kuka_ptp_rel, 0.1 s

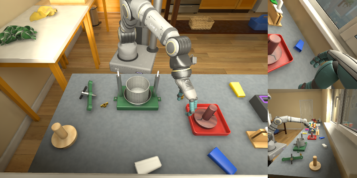R joints -26 33 18 70 -20 42 15, 523 361 144, 2 0 -100, 84 55 2, 56, tips 13 5 105, 18 73 105, 4 74 105. Torso joints 432. Base. Camera 868 257 576, -65 -17 -74, -25 97 0

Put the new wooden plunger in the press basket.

PTP_REL {A1 2.30, A2 -0.91, A3 -0.53, A4 1.32, A5 1.09, A6 -0.39, A7 -0.43}
GRIP(56.2)
